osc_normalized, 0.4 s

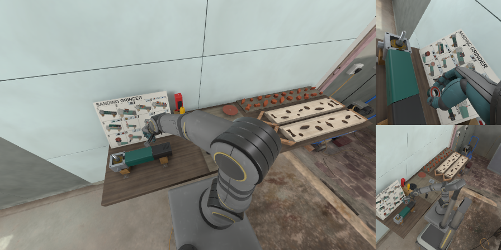R 410 222 147, 0 -1 -100, 82 57 0, 25, tips 13 19 104, 18 56 105, 3 57 105. Base. Camera 14 138 675, 63 -17 -76, -27 -96 0

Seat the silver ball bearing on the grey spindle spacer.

[-0.127, 0.571, 0.091, 0.002, -0.010, 0.102, 0.76, 0.000, 0.000, 0.000, 0.000, 0.000, 0.000, 0.000, 0.000, 0.000, 0.000, 0.000, 0.000]
